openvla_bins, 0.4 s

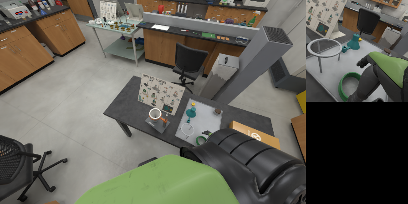R 408 304 813, -26 50 83, 21 -81 55, 96, tips 15 -12 123, 23 104 125, 7 106 125, -10 40 66. Base. Camera 912, 0 -56 -83

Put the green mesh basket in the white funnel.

129 131 134 128 132 133 255 128 128 128 128 128 128 128 128 128 128 128 128 128 128 128
